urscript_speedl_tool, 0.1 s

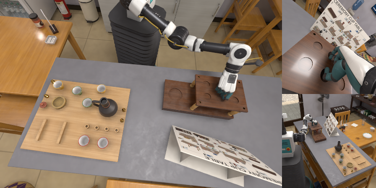R 449 635 294, 0 100 0, -15 0 -99, 20, tips 18 22 108, 19 68 109, 6 45 63, -11 43 56, -22 41 51. Base. Camera 791, 2 91 40, 100 -3 0

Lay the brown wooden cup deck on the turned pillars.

speedl(in_tool([0.000, 0.000, 0.000, 0.00, 0.00, 0.00]), a=5)
rq_move(243)
set_thumb([0.000, 0.000, 0.000])
set_index([0.000, 0.000, 0.000])
set_middle([0.000, 0.000, 0.000])
set_ring([0.000, 0.000, 0.000])
set_little([0.000, 0.000, 0.000])
set_base([0.000, 0.000, 0.00])
